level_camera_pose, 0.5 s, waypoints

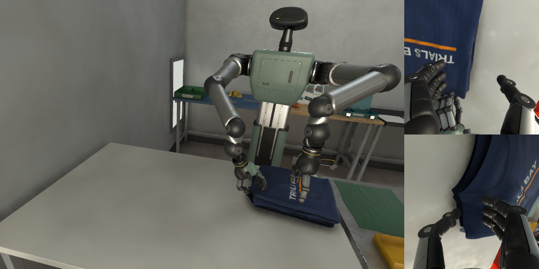R 260 578 764, 50 86 11, 84 -51 17, 41, tips 0 -30 145, 23 28 147, 0 28 146, -23 27 147. L 395 491 657, -1 100 0, -27 0 -96, 99, tips 0 59 145, 23 -57 147, 0 -57 147, -23 -58 146. Base. Camera 645, 3 41 91, 100 -6 0
R565644441550586511584449517041t500500500i500500500m500500500r500500500 L599623414499600500473500404099t500500500i500500500m500500500r500500500 B500500500

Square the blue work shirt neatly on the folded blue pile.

R567644442550586511584449518040t500501500 L599623414499600500473500404100
